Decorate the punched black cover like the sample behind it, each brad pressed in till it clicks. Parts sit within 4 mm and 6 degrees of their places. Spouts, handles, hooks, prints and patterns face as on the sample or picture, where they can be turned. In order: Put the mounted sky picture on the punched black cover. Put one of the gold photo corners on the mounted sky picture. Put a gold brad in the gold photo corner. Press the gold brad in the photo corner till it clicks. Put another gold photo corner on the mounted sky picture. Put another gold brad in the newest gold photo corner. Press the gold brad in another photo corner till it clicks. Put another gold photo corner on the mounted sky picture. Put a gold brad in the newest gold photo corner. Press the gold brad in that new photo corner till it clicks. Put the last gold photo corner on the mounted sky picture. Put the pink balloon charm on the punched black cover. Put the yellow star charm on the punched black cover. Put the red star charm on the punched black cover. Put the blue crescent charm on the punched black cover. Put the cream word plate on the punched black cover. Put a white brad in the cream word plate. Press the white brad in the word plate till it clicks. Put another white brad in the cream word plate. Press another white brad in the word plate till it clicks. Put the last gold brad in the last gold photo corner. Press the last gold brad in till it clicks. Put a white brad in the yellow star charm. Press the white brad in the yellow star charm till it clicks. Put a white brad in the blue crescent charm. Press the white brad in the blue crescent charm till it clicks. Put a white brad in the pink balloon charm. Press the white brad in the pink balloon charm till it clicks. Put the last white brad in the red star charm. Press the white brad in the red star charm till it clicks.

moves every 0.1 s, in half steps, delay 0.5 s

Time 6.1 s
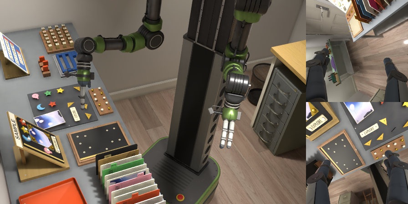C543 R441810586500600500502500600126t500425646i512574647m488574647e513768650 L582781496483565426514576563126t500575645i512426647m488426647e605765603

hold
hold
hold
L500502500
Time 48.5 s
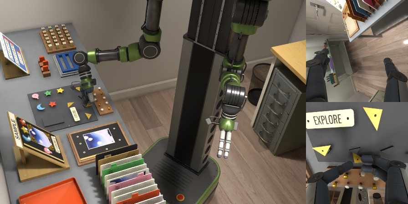C543 R440858625504600492457509590015t500483630i512516631m488516631e513782649 L582795495484565426514576564126t500575645i512426647m488426647e605779603

hold
Rt500505499i500496500m500498502
Rt500506499i500495500m500497502
hold
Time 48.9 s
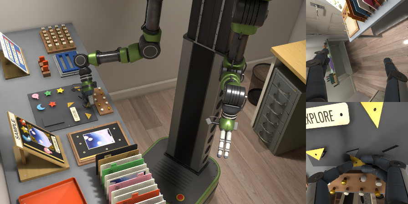C543 R440861625504600492460508591015t500483630i512516631m488515629e513782649 L582795495484565426514576564126t500575645i512426647m488426647e605779603

R503504501t500500499i500496500m500497501
Rt500502498i500500499m500501500
Rt500504497i500499498m500501500
Ri500499499m500502501
hold
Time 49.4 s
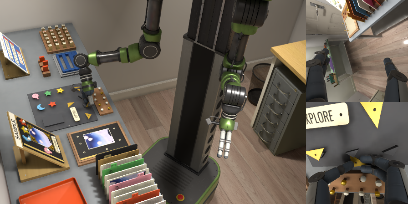C543 R440861625503600492460508591010t500485630i512513630m488513629e513782649 L582795495484565426514576564126t500575645i512426647m488426647e605779603

hold
R502496504
R502490504
R502484504
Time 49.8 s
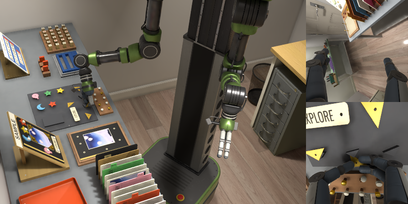C543 R440862625504600492460508591008t500486629i512512630m488511628e513782649 L582795495484565426514576564126t500575645i512426647m488426647e605779603

R501482502t500502500
Rt500501500i500499500m500499500
Rt500499502i500499501m500498501
Rt500499501m500500501
Rt500502500i500498500m500498500
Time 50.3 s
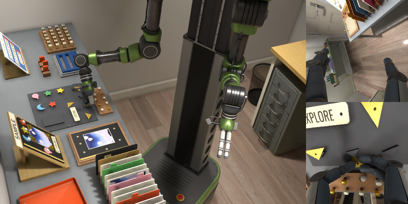C543 R440861625504600492460508591005t500489628i512511630m488512629e513782649 L582795495484565426514576564126t500575645i512426647m488426647e605779603

Rt500500501i500499500m500499500
hold
hold
hold
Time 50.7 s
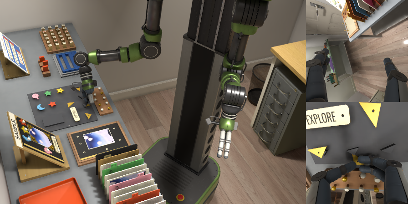C543 R440859625504600492460509591004t500489629i512510630m488511630e514782649 L582795495484565426514576564126t500575645i512426647m488426647e605779603

R501488502t500498500i500502500m500501500
R501476502t500493500i500507500m500506500
R501470502
R501470502
R501480502
hold
R503496501
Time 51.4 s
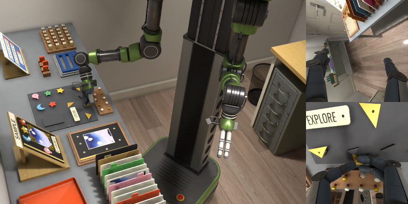C543 R440858625504600492460508591005t500489630i512510630m488511630e514782649 L582795495484565426514576564126t500575645i512426647m488426647e605779603

hold
hold
hold
hold
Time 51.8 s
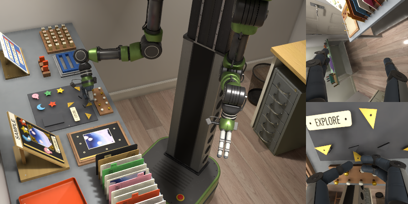C543 R440854625503600492460508591016t500483630i512516630m488516630e515782649 L582795495484565426514576564126t500575645i512426647m488426647e605779603

R508508498515500508500
R514518496531500514500
R515526495536500516500
R509528496529500515500
R504526500518500509500
R501524502
R494516507
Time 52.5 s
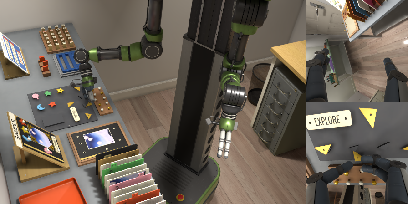C543 R440855625502600496460505592016t500483630i512516630m488516630e516782649 L582795495484565426514576564126t500575645i512426647m488426647e605779603

R491508513
R488502517
R489500519
hold
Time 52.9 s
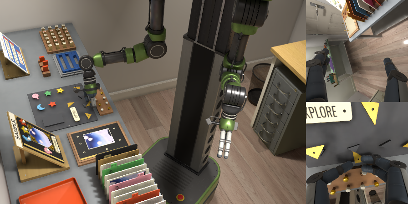C543 R442859625495599512460487591016t500483630i512516630m488516630e520781651 L582795495484565426514576564126t500575645i512426647m488426647e605779603

R497498508
R499490503
R501480502
R501472502
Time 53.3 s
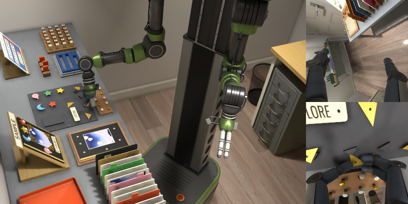C543 R440861627494599512460486591016t500483629i512516630m488516630e519781650 L582795495484565426514576564126t500575645i512426647m488426647e605779603

R500468500
R496470497
R496474495
hold
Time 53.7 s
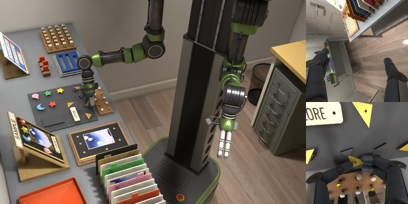C543 R439860628494599512460486591016t500483629i512516630m488516630e518781650 L582795495484565426514576564126t500575645i512426647m488426647e605779603

hold
R500496500
hold
hold
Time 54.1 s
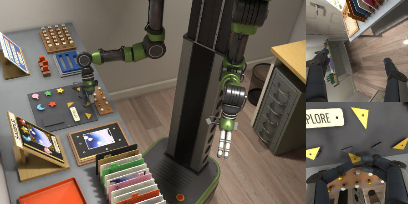C543 R439855628494599512460486591016t500483629i512516630m488516630e519781650 L582795495484565426514576564126t500575645i512426647m488426647e605779603

hold
hold
R503494501
R503488501
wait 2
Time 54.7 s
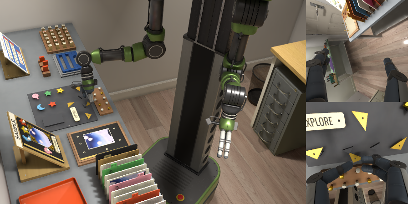C543 R438854627494599512460486591016t500483629i512516630m488516630e518781650 L582795495484565426514576564126t500575645i512426647m488426647e605779603

hold
hold
hold
R500500500 L501494502
Re497488499 L501488502e500488500
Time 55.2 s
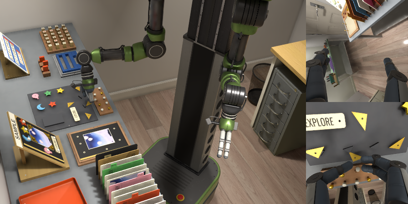C543 R439853627494599512460486591016t500483629i512516630m488516630e519781650 L582795495484565426514576564126t500575645i512426647m488426647e605779603

Re496478500 L503478501e500478500
R501500502e495466498 L503468501e501466502
Re493460499 L503462501e501460502
Re490454498 L501454502e500454500
Re488450499 L501450502e500450500
Re488448497 L501448502e500448500
Re486448498 L501448502e500448500
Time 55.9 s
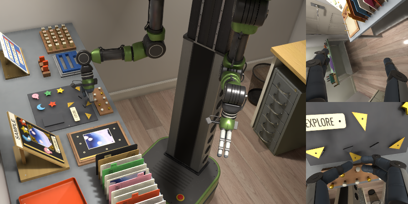C543 R439853627494599512460486591016t500483629i512516630m488516630e518780650 L582793495484565426514576564126t500575645i512426647m488426647e605778602

Re486450498 L501452502e500450500
Re488456497 L503456501e500456500
R503498501e488464499 L503464501e500462500
Re493472499 L503472501e500472500
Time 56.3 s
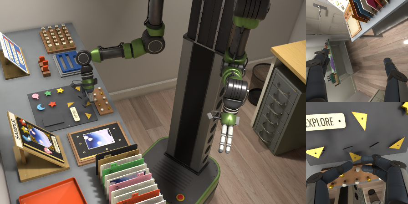C543 R439853627495599513460486591016t500483629i512516630m488516630e517773650 L582787495484565426514576564126t500575645i512426647m488426647e605771602

R500496500 L501482502e500482500
hold
hold
hold
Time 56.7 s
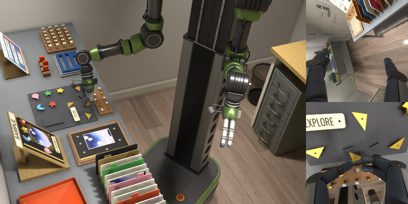C543 R438853627495599513460486591016t500483629i512516630m488516630e514765650 L582779495484565426514576564126t500575645i512426647m488426647e605763602

Rt500499500i500501500m500501500 L503498501
R504494503500494500500t500496500i500504500m500504500
R504490503497486499500t500496500
R504490503495470498500
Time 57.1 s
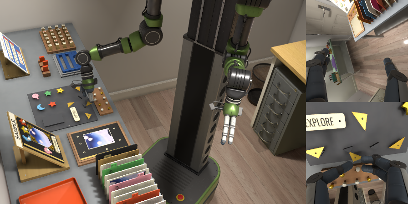C543 R438853627494599512460486591016t500483629i512516630m488516630e513762649 L582775495484565426514576564126t500575645i512426647m488426647e605759603

R502496504491452495500
R502502504489432492500
R502506504489420490500
R499506503490412487500
R501506502490410485500
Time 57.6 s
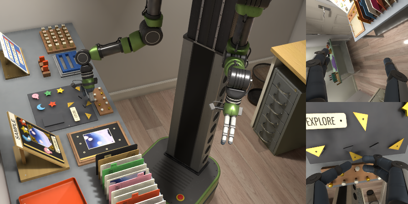C543 R439852627494599512456487589023t500479629i512519630m488519630e513762649 L582775495484565426514576564126t500575645i512426647m488426647e605759603

R500506500492414484500
R500504500495424485500
R500504500497440488500
R501502502498456490500
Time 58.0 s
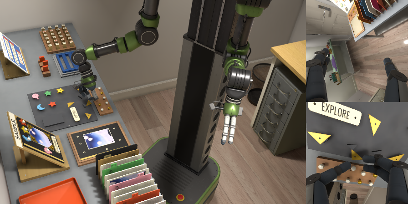C543 R439852627495600504427494568024t500479629i512520630m488520630e508761649 L582775495484565426514576564126t500575645i512426647m488426647e605759603

hold
hold
R502498499500496500500
hold
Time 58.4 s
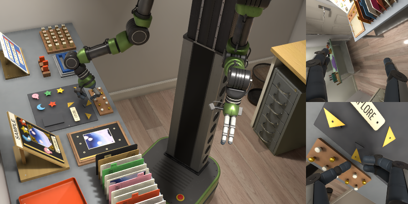C543 R439853627503600499404503527024t500479629i512520630m488520630e498760647 L582775495484565426514576564126t500575645i512426647m488426647e605759603

hold
hold
R501500502
hold
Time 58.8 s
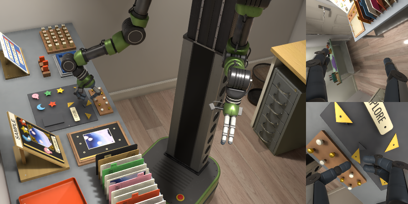C543 R439854628506600499401506513024t500479629i512520630m488520630e493759645 L582775495484565426514576564126t500575645i512426647m488426647e605759603

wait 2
R504510500
R504522500
R505532497
R505536497
R504534498
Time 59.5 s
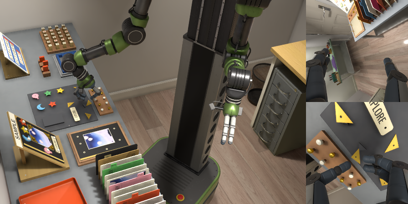C543 R439854627506600499401506512024t500479629i512520630m488520630e493759645 L582775495484565426514576564126t500575645i512426647m488426647e605759603

R503526501
R504516503
hold
Ri500501501
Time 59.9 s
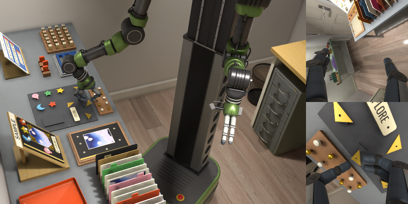C543 R439857627506600499401506512024t500479629i512520630m488520630e491759645 L582775495484565426514576564126t500575645i512426647m488426647e605759603

Rm500501501
hold
Ri500502501
hold
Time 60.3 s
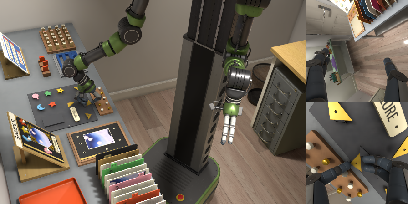C543 R439862627506600499401506512024t500479629i512520630m488520630e488758644 L582775495484565426514576564126t500575645i512426647m488426647e605759603

Ri500502502m500501502
Rt500505500i500496501m500496501
hold
Rt500505500i500495500m500495500
Rt500501499i500499500m500499500
Rt500503498i500499499m500498499
hold
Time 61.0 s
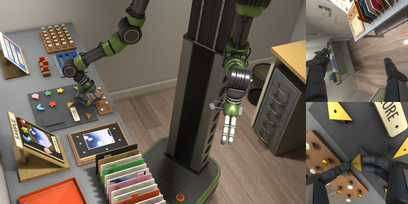C543 R439862627506600499401506512024t500479629i512520630m488520630e488758644 L582775495484565426514576564126t500575645i512426647m488426647e605759603

Rt500503499i500498500
Ri500499500
hold
hold
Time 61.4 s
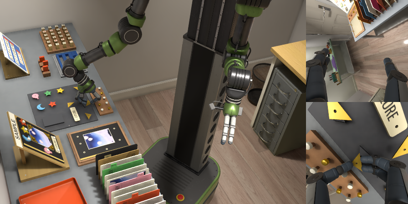C543 R439862627506600499401506512016t500483629i512516630m488516630e488758644 L582775495484565426514576564126t500575645i512426647m488426647e605759603

R502488499
R502474499500498500500
R503454496500488500500m500498500
R508440489501474502500t500502499
R524446458500454504500
R541460423498434505500t500502499i500499500
R549478395498420505500m500498500
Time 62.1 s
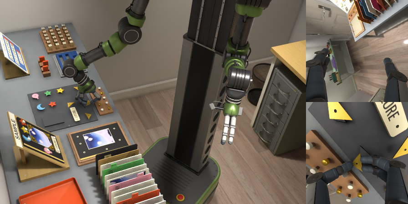C543 R439862627506600499401506512015t500484629i512515630m488516630e488758644 L582775495484565426514576564126t500575645i512426647m488426647e605759603

R548490382499410503500t500498501i500501501m500501501
R553496384501406502500t500500501i500500501m500499500
R561500387502404499500t500499502m500500501
R573500392502406499500
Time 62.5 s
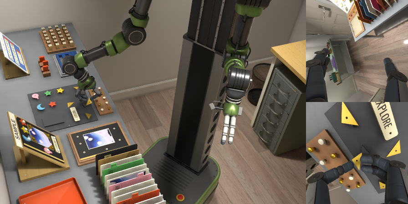C543 R440854625505600500400505500012t500485628i512515629m488515630e494760644 L582775495484565426514576564126t500575645i512426647m488426647e605759603

R577502392503408496500
R573506397503418496500
R565514403505432496500
R543514431503458496500
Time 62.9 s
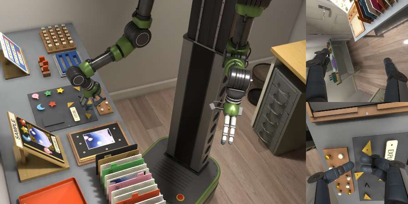C543 R448851607502600502411503455012t500485629i512515630m488515630e497760640 L582775495484565426514576564126t500575645i512426647m488426647e605759603

R522508463501478497500
hold
hold
hold
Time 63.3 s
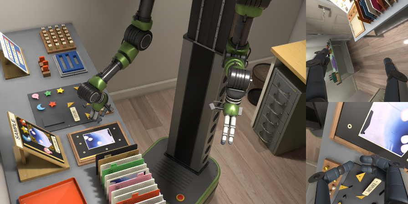C543 R459852589502600505445505416012t500485630i512514630m488514631e498759632 L582775495484565426514576564126t500575645i512426647m488426647e605759603

R496492511500504500500t500496499i500504500m500504499
R489486519500510500500t500493499i500506500m500506499
R473486533500524500500t500494500m500506500
R456490547500542500500
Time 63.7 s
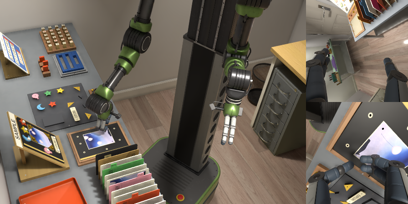C543 R465853580502600507462507408012t500485630i512514630m488514631e497757624 L582775494484565426514576564126t500575645i512426647m488426647e605759603

R442494561500564500500
R434498571500578500500
R437498581500588500500
R445500588500592500500
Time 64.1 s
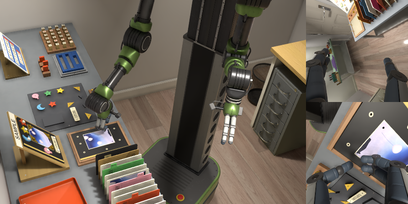C543 R464853582502600506461507408018t500482629i512517630m488517630e497757626 L582775495484565426514576564126t500575645i512426647m488426647e605759603

R460500597500594500500
R471498602500594500500
R478498608500594500500
R476500607501592502500
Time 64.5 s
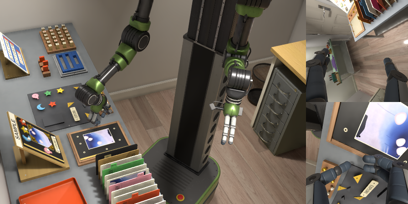C543 R456851590504600505435507424024t500479630i512520630m488521631e495758630 L582775495483565426514576564126t500575645i512426647m488426647e605759603

R471504602501586502500
R465506594501574502500
R467510575501552502500
R473514555500530500500
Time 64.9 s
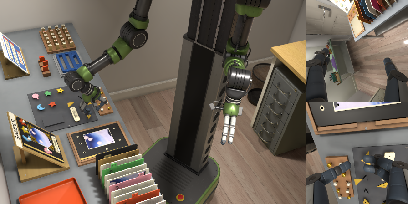C543 R448852605507600502406507466025t500479630i512520630m488521631e494759638 L582775495483565426514576564126t500575645i512426647m488426647e605759603

R484512532500514500500
R493506517
hold
hold
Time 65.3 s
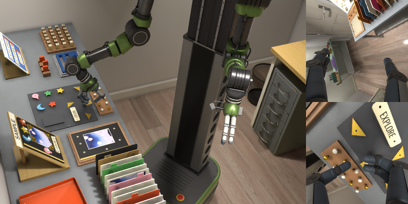C543 R443852621507600499401507515025t500479630i512520630m488521631e497760645 L582775495483565426514576564126t500575645i512426647m488426647e605759603

hold
hold
hold
R502510499
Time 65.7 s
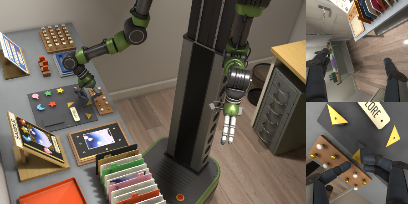C543 R440854628507600498404507528025t500479630i512520630m488521631e495760646 L582775495484565426514576564126t500575645i512426647m488426647e605759603

R504522498
R503532496
R505536496
R503532496
R504526500
R503516501
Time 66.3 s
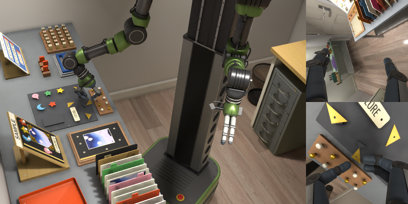C543 R440854628506600498404507528025t500479630i512520630m488521631e495760646 L582775495484565426514576564126t500575645i512426647m488426647e605759603

hold
hold
hold
R504502500500500500500i500501501
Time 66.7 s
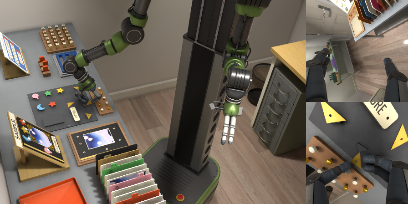C543 R440860628507600498404507528025t500479630i512520630m488521631e491759646 L582775495484565426514576564126t500575645i512426647m488426647e605759603

hold
Rt500499500
Rm500501501
Rt500505500i500496501m500496501
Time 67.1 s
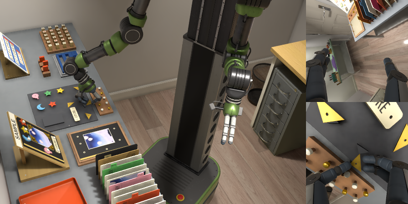C543 R440862628506600498404506528024t500479629i512520630m488520630e490759645 L582775495484565426514576564126t500575645i512426647m488426647e605759603

hold
Ri500496500m500496500
Rt500501500i500499500m500499500
R504502503t500503498i500498499m500498499
Rt500503498
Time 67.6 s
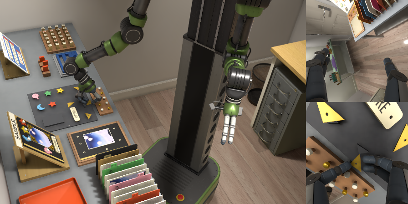C543 R440862628506600498404506528024t500479629i512520630m488520630e490759646 L582775495484565426514576564126t500575645i512426647m488426647e605759603

Ri500498500m500498500
hold
hold
hold
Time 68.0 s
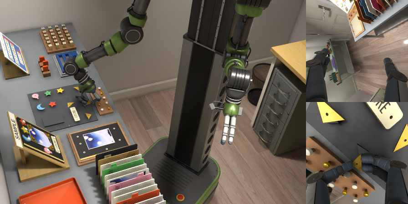C543 R440862628506600498404506528016t500483629i512516630m488516630e490759646 L582775495484565426514576564126t500575645i512426647m488426647e605759603

R503490501
R503476501
R504458500500490500500
R506444493500476500500
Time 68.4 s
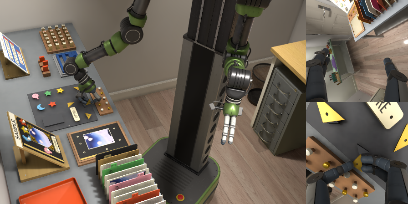C543 R440862628506600498404506528015t500484629i512516630m488516630e490759646 L582775495484565426514576564126t500575645i512426647m488426647e605759603

R520448468499456503500
R533458440500438504500
R546476416498424505500
R548486404498416505500
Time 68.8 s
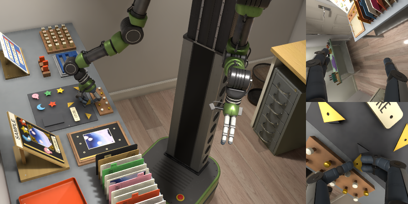C543 R440861628506600498404506528015t500484629i512516630m488516630e491759646 L582775495484565426514576564126t500575645i512426647m488426647e605759603

R543494400499412503500
R540498397501412502500
R543498400500410500500
R552500404500410500500
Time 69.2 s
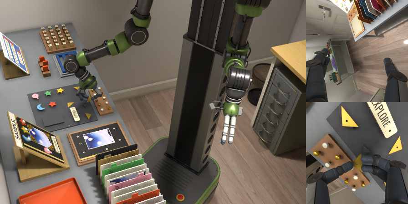C543 R442853624505600499401505509015t500484629i512516630m488516630e497760645 L582775495484565426514576564126t500575645i512426647m488426647e605759603

R562500406502410499500
R566502406504414498500
R563506408503424496500
R554514414505438496500
